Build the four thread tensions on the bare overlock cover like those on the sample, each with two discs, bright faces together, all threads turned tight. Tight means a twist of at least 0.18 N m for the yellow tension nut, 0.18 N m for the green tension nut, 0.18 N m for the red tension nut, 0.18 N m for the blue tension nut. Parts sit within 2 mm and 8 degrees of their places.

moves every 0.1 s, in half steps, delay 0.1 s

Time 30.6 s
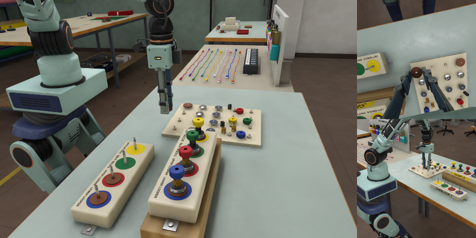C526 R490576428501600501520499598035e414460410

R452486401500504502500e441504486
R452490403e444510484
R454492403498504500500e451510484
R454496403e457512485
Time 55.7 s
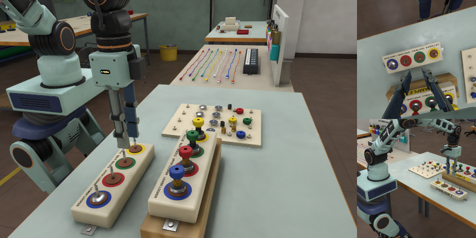C526 R474567372500600500525500597036e394468399

R555496592e539484515
R557498591e541490511
R555500590e545492512
R555504592e549494514
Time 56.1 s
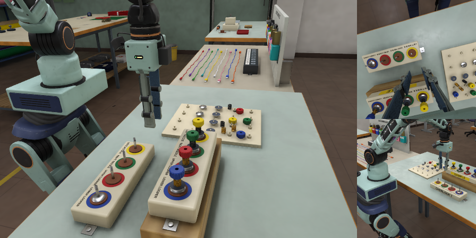C526 R486566392500600500525500597036e403464403

R555508590e553498513
R554512588e555500513
R554514588e559504512
R554520586e563508511
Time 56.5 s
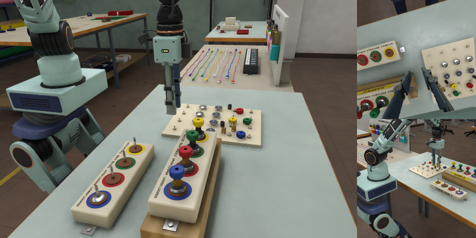C526 R498568412500600500525500597036e416463406

R554526586e567514512
R549536583e567520512
R544544577e567524512
R534550557500498498500
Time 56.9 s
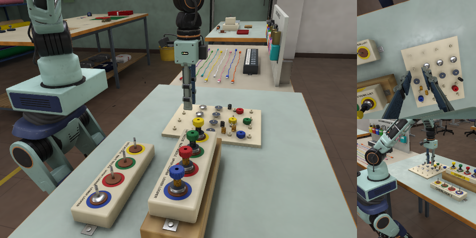C526 R508574429500600500525500597036e431466409

R523552537
R511544518
R505530505
R500514500502500500500
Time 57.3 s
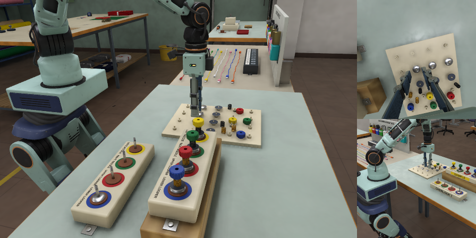C526 R514585438500600499524501597036e442471411

R500504500
hold
hold
R500508498
R500518498
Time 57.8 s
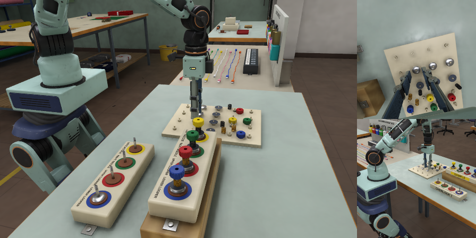C526 R513586438500600500524500597036e442472410

R500524500
R500524500
R500516500
R500510500e503508493
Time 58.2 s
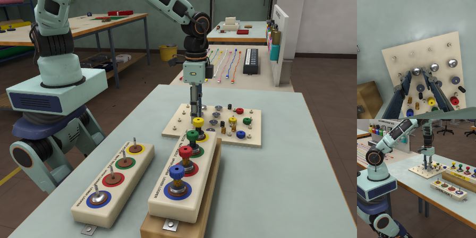C526 R514591438500600500524500597036e444474410

hold
hold
hold
R498500500500500500487
hold
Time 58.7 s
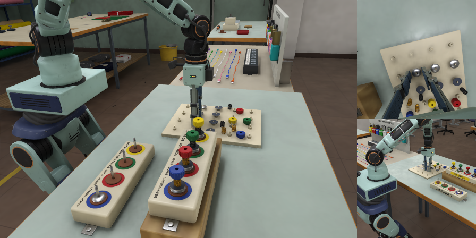C526 R514592438500600500524500597036e445475409

R500500500
hold
hold
hold
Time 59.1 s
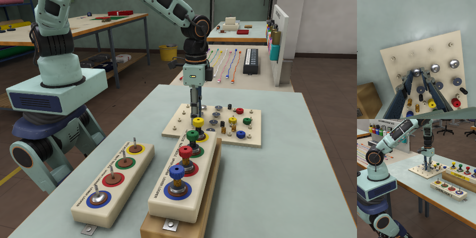C526 R513592438500600500524500597027e445475409

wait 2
R500484500
R498464498
R491440485
R481426471e449466499
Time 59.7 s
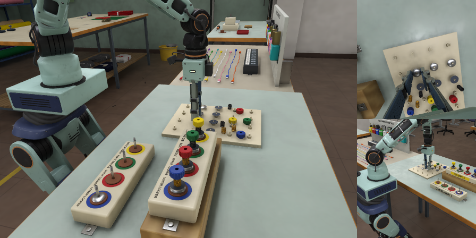C526 R513587438500600500524500597027e443473410

R465428449e433466492
R453442429e425470489
R445454418e423476487
R442464415e425482489
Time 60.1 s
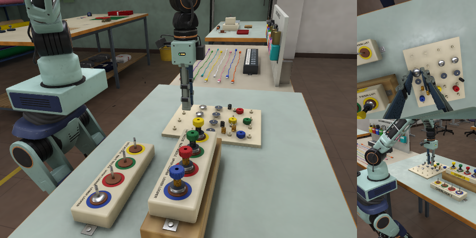C526 R505572425501600500524500597027e429465409

R442472413e429488490
R442480413e433492490
R439484409e437496491
R439490409498502500500e441500490
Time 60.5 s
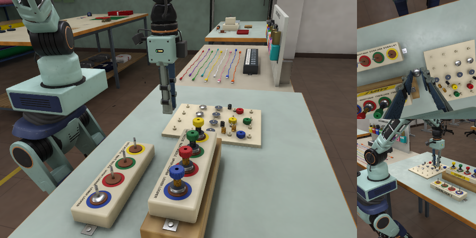C526 R492567406501600501524499597027e412462406

R440494411e445504489
R439498409e449508489
R439504409e455512486
R440510411e458516483
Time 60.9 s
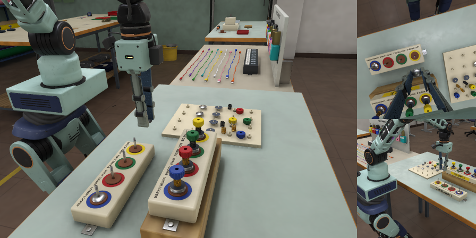C526 R479566386501600500525499597027e399463404

R440518411e462522480
R443524417e468526479
R454534433e478526478
R469542451e488524478
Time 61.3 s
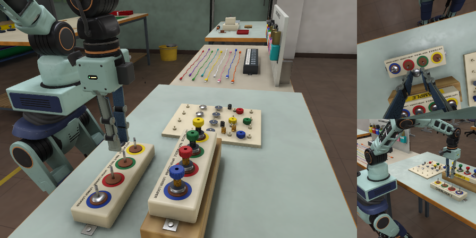C526 R466570367501600501525499597027e390468400

R483540473e497520482
R494530491
R500514500
hold
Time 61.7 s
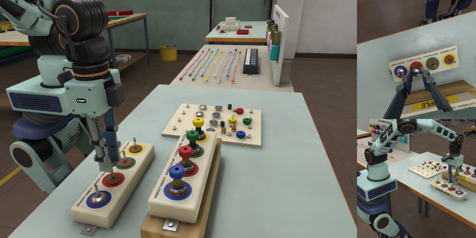C526 R463578362500600500525500597027e388473396

hold
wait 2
R500502500
R500506500
R500508500
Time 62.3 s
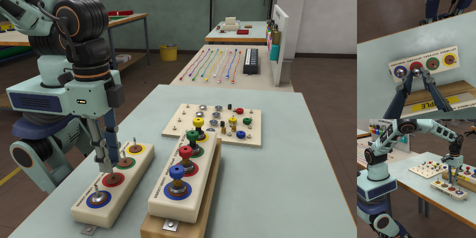C526 R463578362500600500525500597027e388473396

R500506500
R500506500
R500506500
R500506502
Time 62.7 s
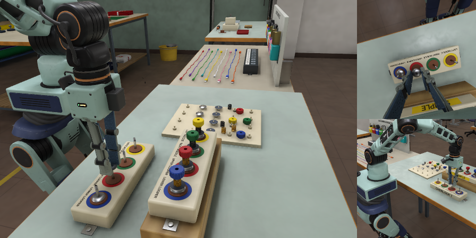C526 R463580362500600500525500597027e389473395

R500506502
R500508500
R500508500
R500506500
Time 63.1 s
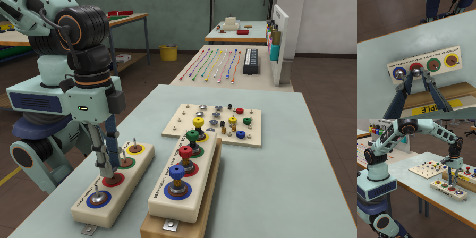C526 R463581362500600500525500597027e389474395

R500506500
R500508500
R500510500
R500510500
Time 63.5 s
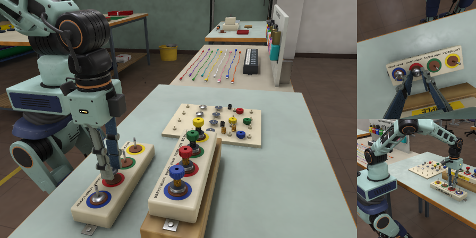C526 R463583362500600500525500597027e389474394

R500510500
R500510500
R500510500
R500508500
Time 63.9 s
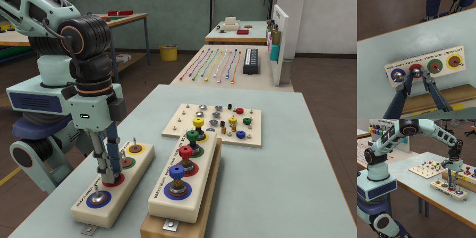C526 R463585362500600500525500597027e390475393

R500506500
hold
hold
hold
R500500500500502500510
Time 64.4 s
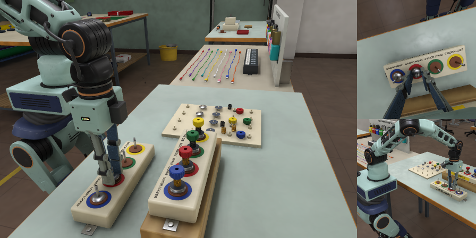C526 R463586362500600500525500597027e390476393

R500500500500502500509
hold
hold
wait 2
R500486500
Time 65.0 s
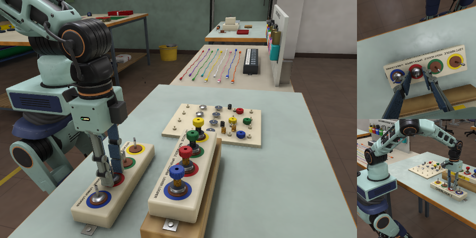C526 R463586362500600500526500597036e390475393

R500468500e493492507
R501448504
R508436511500498500500
R523440537
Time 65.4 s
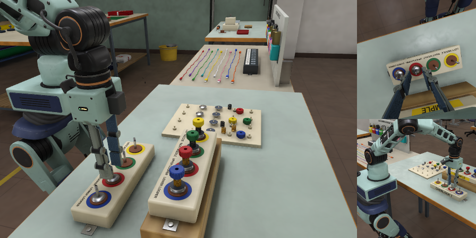C526 R463579363501600500526500597036e389473395

R537454560e517472525
R548468577500498502500e526476522
R554478584e534476518
R557486589502498500500e538478518
